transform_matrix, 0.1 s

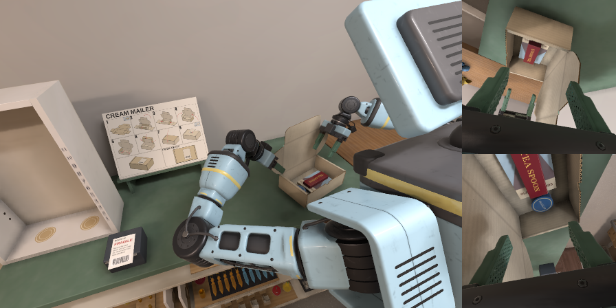R 518 -106 178, -11 55 -83, -99 -12 5, 71. L 468 163 230, 12 -63 -77, 96 26 -7, 72. Base. Camera -96 500 753, 78 -25 -58, -36 -93 -8
right matrix: 0.074 -0.991 -0.113 0.518 -0.824 -0.125 0.552 -0.106 -0.561 0.052 -0.826 0.178; gripper: 0.071
left matrix: -0.239 0.964 0.116 0.468 0.731 0.258 -0.632 0.163 -0.639 -0.066 -0.766 0.230; gripper: 0.072
base: 0.000 0.000 0.000

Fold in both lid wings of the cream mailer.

right matrix: 0.036 -0.992 -0.123 0.531 -0.807 -0.101 0.581 -0.157 -0.589 0.078 -0.804 0.191
left matrix: -0.282 0.949 0.143 0.475 0.695 0.304 -0.652 0.163 -0.662 -0.084 -0.745 0.225
